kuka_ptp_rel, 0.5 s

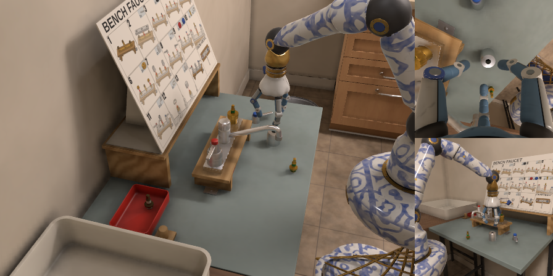R joints -12 26 -42 106 22 56 150, 461 -159 107, 0 2 -100, -98 18 0, 59, tips 0 -38 147, 33 18 146, -32 19 146. Torso joints 461. Base. Camera 463 954 871, 14 -78 -61, -99 -17 -2

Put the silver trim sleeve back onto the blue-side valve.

PTP_REL {A1 1.40, A2 1.52, A3 1.77, A4 4.29, A5 2.01, A6 -5.86, A7 -4.42}
GRIP(59.2)
